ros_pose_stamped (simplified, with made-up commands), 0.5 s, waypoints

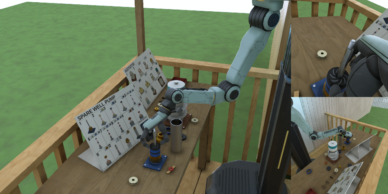R 537 484 105, -14 35 -92, 86 50 5, 33, tips 23 21 130, 21 92 137, 8 54 76, -13 51 67. Base. Camera 261 1517 994, 25 -83 -50, -96 -26 -4
pose: {position: {x: 0.5366, y: 0.4839, z: 0.1046}, orientation: {x: -0.486, y: -0.852, z: -0.120, w: 0.153}}
gripper: {position: 0.0329}
thumb: {thumb_x: 0.0230, thumb_y: 0.0209, thumb_z: 0.1301}
index: {index_x: 0.0211, index_y: 0.0917, index_z: 0.1374}
middle: {middle_x: 0.0081, middle_y: 0.0542, middle_z: 0.0762}
ring: {ring_x: -0.0134, ring_y: 0.0514, ring_z: 0.0672}
base: {forward: 0.0000, left: 0.0000, turn_left: 0.000}

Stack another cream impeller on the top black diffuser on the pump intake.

pose: {position: {x: 0.5301, y: 0.4670, z: 0.2640}, orientation: {x: -0.528, y: -0.827, z: -0.125, w: 0.149}}
thumb: {thumb_x: 0.0216, thumb_y: 0.0201, thumb_z: 0.1324}
index: {index_x: 0.0212, index_y: 0.0915, index_z: 0.1341}
middle: {middle_x: 0.0081, middle_y: 0.0522, middle_z: 0.0895}
ring: {ring_x: -0.0133, ring_y: 0.0481, ring_z: 0.0788}
